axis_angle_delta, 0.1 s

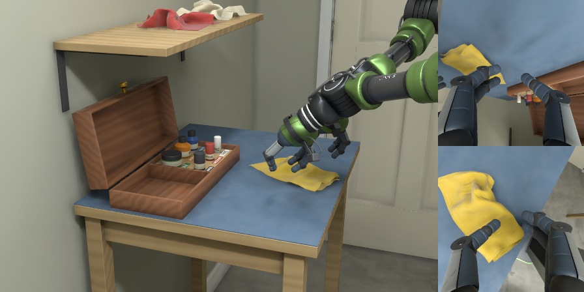R 256 -95 68, 15 -43 -89, -86 -51 10, 36, tips 0 -27 145, 12 26 147, -12 26 146. L 326 79 89, 33 -40 -85, 79 61 2, 34, tips 0 26 145, 12 -25 147, -12 -25 147. Base. Camera 92 1270 559, 30 -90 -33, -95 -31 0

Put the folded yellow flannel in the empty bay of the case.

right position: -0.8 0.3 -0.5; rotation: -0.05 -0.01 1.00 10.0; gripper: 3.6; thumb: 0.0 0.0 0.0; index: 0.0 0.0 0.0; middle: 0.0 0.0 0.0
left position: -1.1 1.1 -0.1; rotation: -0.34 -0.19 0.92 6.5; gripper: 3.4; thumb: 0.0 0.0 0.0; index: 0.0 0.0 0.1; middle: 0.0 0.0 0.0
